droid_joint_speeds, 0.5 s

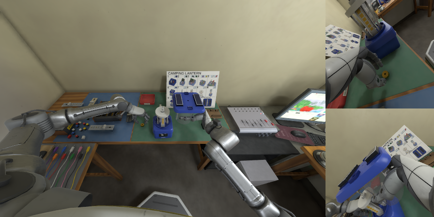R joints 7 28 -35 130 3 -37 108, 553 -53 244, 29 94 -19, 95 -30 -1, 88, tips 10 0 134, 25 104 136, 7 104 136, -11 105 132. L joints 41 60 -57 105 86 -47 -34, 584 230 45, 1 -1 -100, -26 97 -1, 38, tips 14 -24 134, 25 -77 135, 7 -78 135, -11 -44 69. Torso joints 783. Base. Head 8 46. Camera 135 12 680, 69 10 -72, 14 -99 0

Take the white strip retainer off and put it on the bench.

[-0.26, -0.02, 0.02, -0.48, 0.06, 0.67, -0.23, 0.30, 0.000, 0.000, 0.000, 0.000, 0.000, 0.000, 0.000, 0.000, 0.000, 0.000, 0.000, 0.000, 0.22, 0.18, 0.16, 0.32, 0.12, -0.23, 0.33, 0.60, -0.002, 0.005, 0.000, 0.000, -0.006, 0.000, 0.000, -0.005, 0.000, 0.000, 0.000, 0.000, 0.000, 0.000, 0.000, 0.000, 0.00, 0.00]
